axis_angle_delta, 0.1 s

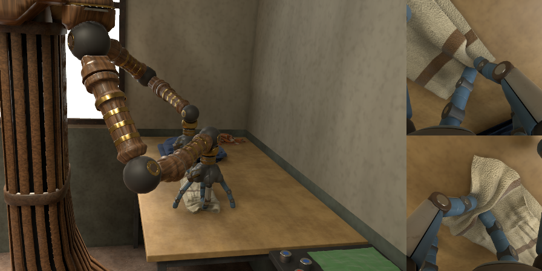R 515 -166 821, 0 0 -100, 9 100 0, 12, tips 0 -8 176, 116 0 177, 0 24 177, -116 0 177. L 512 194 832, -2 0 -100, -100 0 2, 1, tips 0 12 183, 115 0 177, 0 -8 183, -116 0 177. Base. Camera 133 -1509 1484, 25 93 -26, 97 -24 7

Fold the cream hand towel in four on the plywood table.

right position: 0.0 0.0 -0.3; rotation: -0.82 0.53 -0.21 0.1; gripper: 0.0; thumb: 0.0 0.8 -0.4; index: 0.0 0.0 0.0; middle: 0.0 -1.4 -0.7; ring: 0.0 0.0 0.0
left position: 0.0 0.0 0.5; rotation: 0.04 1.00 0.00 2.0; gripper: 0.0; thumb: 0.0 -1.7 -0.9; index: 0.0 0.0 0.0; middle: 0.0 1.9 -1.0; ring: 0.0 0.0 0.0
base: 0.0 0.0 0.0
